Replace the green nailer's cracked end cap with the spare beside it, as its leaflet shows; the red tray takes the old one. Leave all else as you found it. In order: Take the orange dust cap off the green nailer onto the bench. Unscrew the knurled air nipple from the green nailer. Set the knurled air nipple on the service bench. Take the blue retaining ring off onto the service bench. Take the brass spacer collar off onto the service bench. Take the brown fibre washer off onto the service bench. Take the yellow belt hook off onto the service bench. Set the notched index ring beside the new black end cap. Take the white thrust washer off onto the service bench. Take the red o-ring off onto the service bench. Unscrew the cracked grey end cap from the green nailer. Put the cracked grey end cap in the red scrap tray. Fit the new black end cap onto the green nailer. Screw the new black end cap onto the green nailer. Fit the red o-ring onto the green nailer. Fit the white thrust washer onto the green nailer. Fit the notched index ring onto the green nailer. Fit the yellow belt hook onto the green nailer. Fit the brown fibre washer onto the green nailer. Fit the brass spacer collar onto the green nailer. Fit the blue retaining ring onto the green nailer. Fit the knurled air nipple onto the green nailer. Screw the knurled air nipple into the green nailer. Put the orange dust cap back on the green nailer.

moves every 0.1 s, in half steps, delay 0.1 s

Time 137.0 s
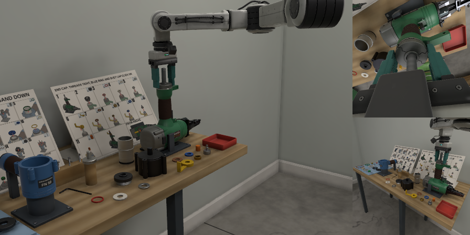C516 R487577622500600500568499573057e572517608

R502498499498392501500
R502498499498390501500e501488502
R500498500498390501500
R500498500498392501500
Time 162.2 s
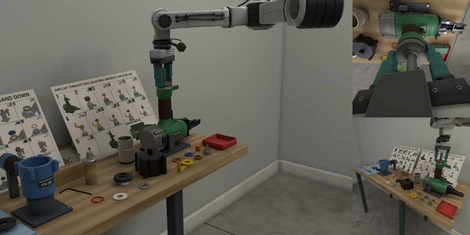C516 R487576622500600500530500595057e572515609

R502494499500398500500e503490501
R502494499500398500500
R502494499500402500500
R502492499500418500500e503490501
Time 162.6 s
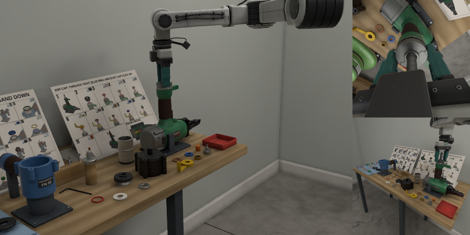C516 R487576622500600500457500590057e572514609

R500494500500440500500e498488501
R500498500500468500500
hold
hold
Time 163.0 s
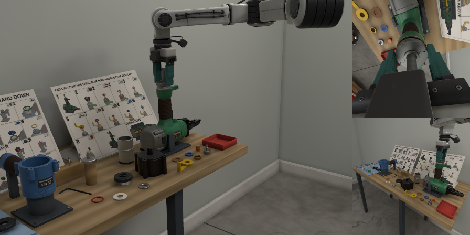C516 R487575622500600500434500575057e572512609

hold
R500476500500508500500
R500452500500518500500
R500432500500524500500
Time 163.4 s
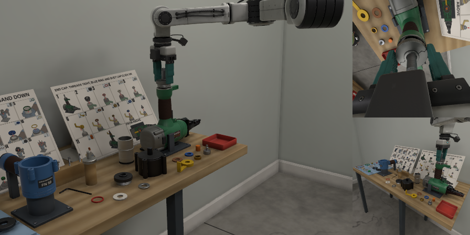C516 R487570622500600500439500579057e572510609

R500424500500528500500
R502422499500528500500
R504430500499526498500e497454499
R513450501499522498500e511464500
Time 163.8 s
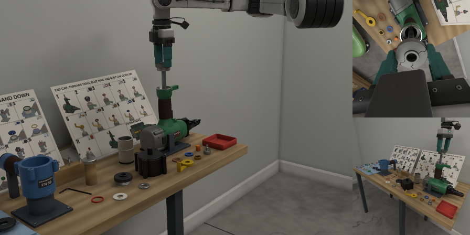C516 R488555622500600500456500590057e573502609

R525468502500520500500e525478502
R548486505500524500500e548490505
R568498505500528500500
R579516505500532500500
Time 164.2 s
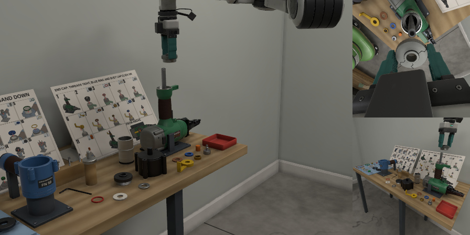C516 R497551623500600501473499596057e582499610

R576532504498534501500
R567546504497536499500
R559554505499536498500e556526498
R552566504500536500500
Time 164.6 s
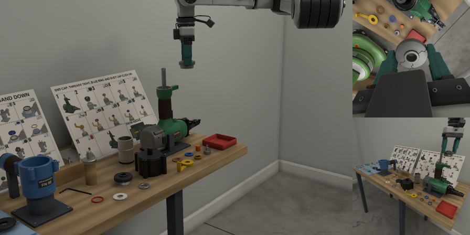C516 R512560624500600500499500600057e596505610

R549576503500536500500
R547584503500536500500e544546492
R545584504500536500500e544542490
R547584503500536500500
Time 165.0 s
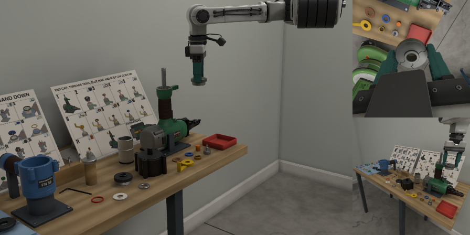C516 R522578625500600500526500597057e606514608

R546586502500536500500
R545586502500536500500
R545586502500536500500
R543586503500536500500e530550478
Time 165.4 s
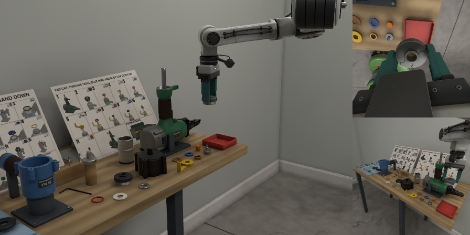C516 R532597626500600500551500586057e614527604

R538586503500534500500e523548479
R529588502502526499500e515552478
R520588502502514499500e505552481
R512570502500506500500e498538486
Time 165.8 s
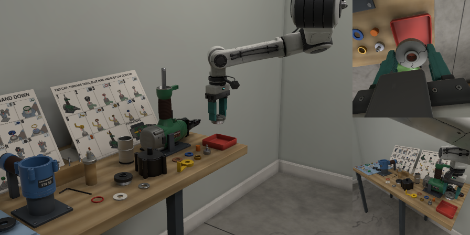C516 R538616626500600500566500575057e617537600

R506550499e496526491
R502526499
hold
hold
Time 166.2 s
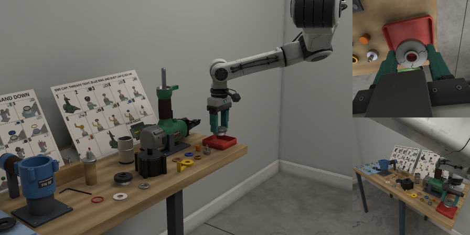C516 R539623626500600500567500575057e617541599

hold
R500516500
R501532497
R499540498
R499536498
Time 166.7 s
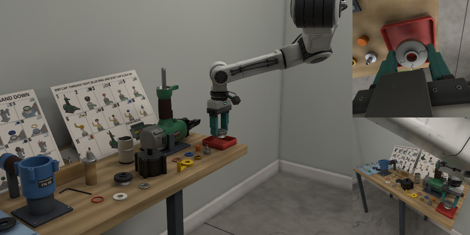C516 R539627626500600500567500575057e616544598

R499528498
R500518500
R500510500
hold
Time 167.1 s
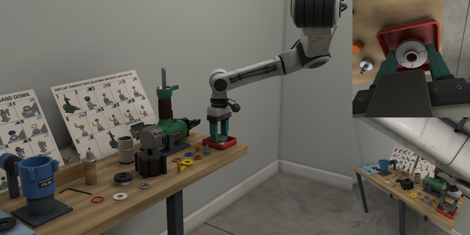C516 R539633626500600500567500575057e615547597

R500502500500498500500
hold
hold
R501502497500500500515
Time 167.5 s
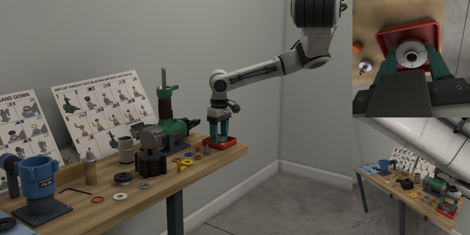C516 R539633626500600500566500575057e615547597

R501502497500500500506
hold
hold
R500496500
R500472500e506482508
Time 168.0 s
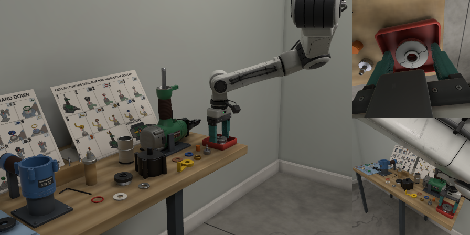C516 R539633626500600500566500575063e615547597

R498446501500500500509e512468512
R492426492500496500500e511460515
R481420482500490500500e505458515
R461428460500486500500e486468517
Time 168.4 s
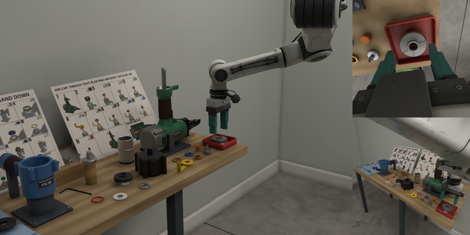C516 R537619624500600500563500577063e617539600

R439442441500484500500e465478520
R428460429500478500500
R422472427500472500500
R421482423497472499500
